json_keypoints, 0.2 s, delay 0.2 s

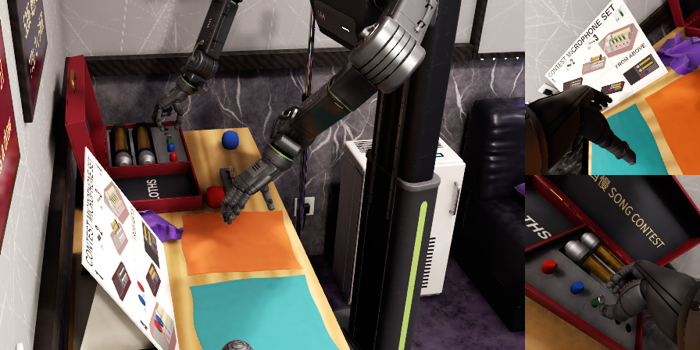R 395 -432 81, 0 0 -100, 98 -19 0, 28, tips 12 19 104, 20 60 105, 5 59 106, -8 33 55, -18 33 50. L 415 225 177, 0 0 -100, -100 0 0, 81, tips 13 10 103, 18 -89 104, 3 -90 105, -11 -90 102, -24 -88 86. Base. Camera 883 1353 911, -35 -81 -47, -92 39 3
{"right": {"points": [394.4, -431.3, 200.5, 371.2, -427.1, 80.5, 417.9, -436.2, 80.5], "thumb": [12.1, 19.2, 104.4], "index": [20.1, 59.5, 105.3], "middle": [4.9, 59.2, 105.6], "ring": [-8.1, 33.5, 55.3], "little": [-18.1, 33.0, 49.7]}, "left": {"points": [415.6, 225.5, 297.1, 365.0, 225.5, 177.2, 465.6, 225.5, 177.0], "thumb": [12.7, 10.4, 103.3], "index": [17.7, -89.1, 104.2], "middle": [3.3, -89.6, 105.2], "ring": [-10.5, -90.1, 102.1], "little": [-23.7, -87.9, 85.7]}, "base": [0.0, 0.0, 0.000]}

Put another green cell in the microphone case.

{"right": {"points": [389.6, -420.3, 202.1, 366.6, -416.0, 82.1, 412.9, -424.9, 82.1], "thumb": [12.2, 19.1, 104.4], "index": [20.0, 60.0, 105.2], "ring": [-8.2, 33.3, 55.3], "little": [-17.9, 33.1, 49.1]}, "left": {"points": [415.9, 225.7, 297.0, 365.3, 225.6, 177.2, 465.9, 225.6, 176.9]}}
